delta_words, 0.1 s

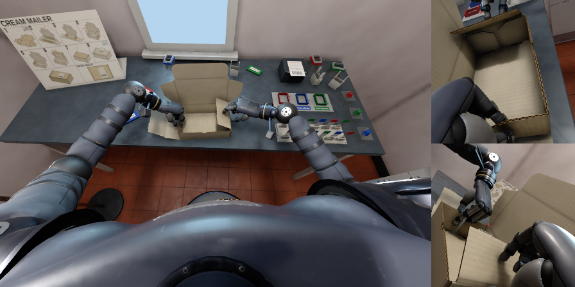R 59 530 381, -54 82 21, -76 -58 31, 22, tips 15 22 124, 15 74 126, 7 43 74, -10 40 66, -22 39 60. L -163 585 369, 9 97 -23, -93 0 -36, 0, tips 15 -39 124, 17 -50 125, 6 -45 62, -10 -43 56, -22 -42 50. Base. Camera 1385, 0 90 43, 100 0 0

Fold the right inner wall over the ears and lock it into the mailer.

R left 4 down 15 away 3 ccw 6 tipright 1 close 1t500500500i500499500m500500500r500501499l500500500 L down 4 tipnear 1t507478491i504519492m500500500r500500500l500500501 B500500500
